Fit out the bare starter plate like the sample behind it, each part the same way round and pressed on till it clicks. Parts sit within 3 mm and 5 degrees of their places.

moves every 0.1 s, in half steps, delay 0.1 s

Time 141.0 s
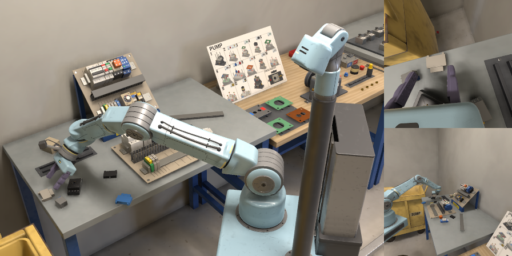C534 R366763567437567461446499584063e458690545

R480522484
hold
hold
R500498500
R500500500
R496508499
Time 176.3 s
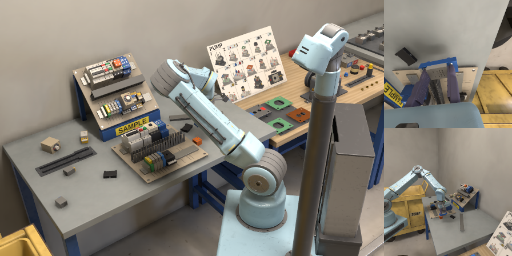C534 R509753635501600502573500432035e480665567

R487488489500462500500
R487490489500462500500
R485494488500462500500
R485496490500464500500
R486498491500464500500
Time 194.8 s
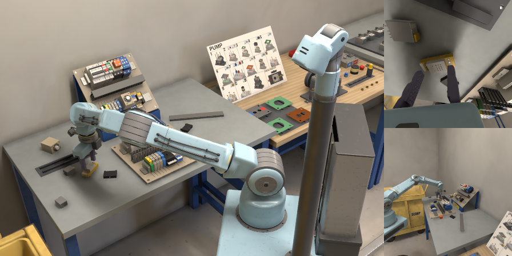C534 R401765595500600501539499592049e455692537

R498522499
R497512497498500499500
R498502495
hold
hold
R501500498500500500460
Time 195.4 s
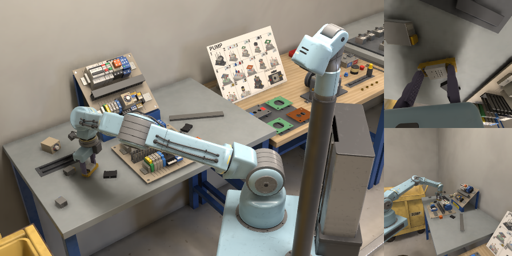C534 R401768594500600500538500592049e455694537

R501500498500500500460
R500500500500500500460
R499500502500500500460
R500500500500500500490
R500500500500500500490
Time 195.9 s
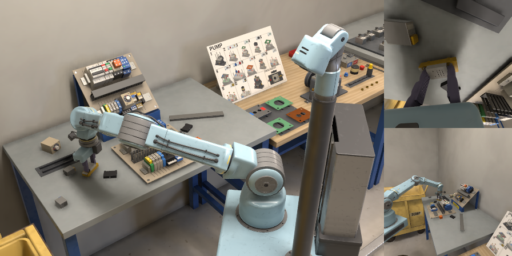C534 R401768594500600500538500592035e455693537

R500500500500500500490
hold
R502484501
R508456501500498500500
R520428503500494500500
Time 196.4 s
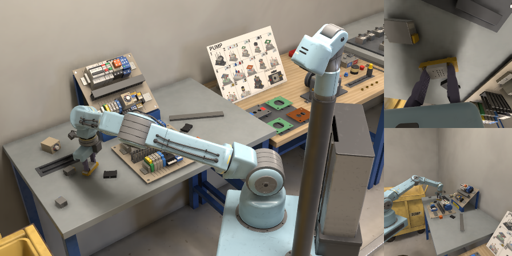C534 R401766594500600500538500592035e455693537

R538412508500488500500
R559416514500480500500
R581436518500472500500
R597462522501466498500
R604484524501462498500
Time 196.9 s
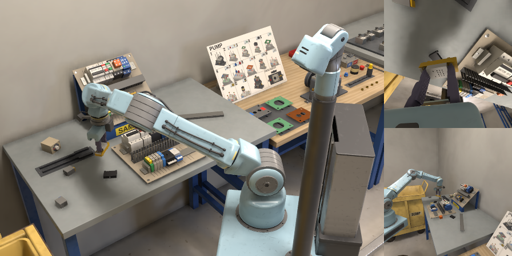C534 R417746598500600500521500598035e462676534

R606496525501462498500
R608500526500462500500e527460497
R609500524500462500500
R608498526501462498500
R608498526501462498500
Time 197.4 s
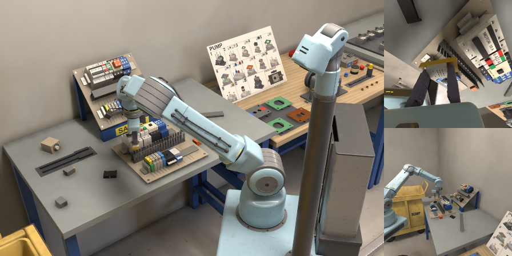C534 R446745605500600501484500599035e471663533

R606500525500462500500
R602510524500464500500
R598522522501466498500
R587540520501470498500
R573554517500474500500e502510541
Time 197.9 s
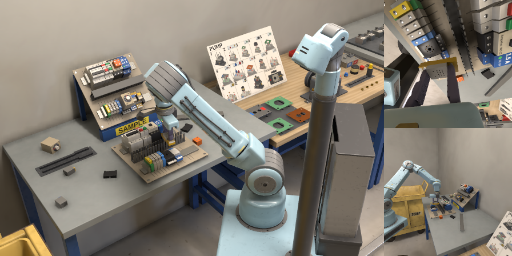C534 R474748612501600501452500588035e479654540

R551560511500480500500
R526558504501488498500
R509542499501494498500
R501520498
hold
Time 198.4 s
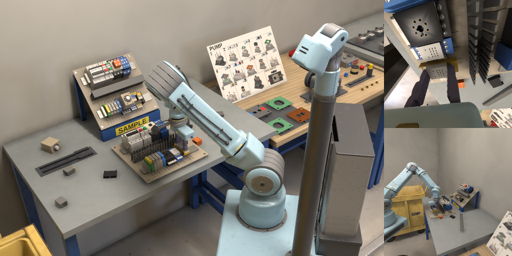C534 R483762614502600501441500581035e478659549

hold
hold
R496504494499498502500
R491510490497498503500
R492512493
R498512499
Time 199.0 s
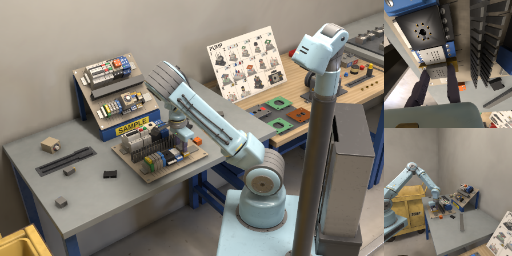C534 R482763612500600500441500580035e478659549

R500516500
R500520500
R500532500
R499542497
R499546497
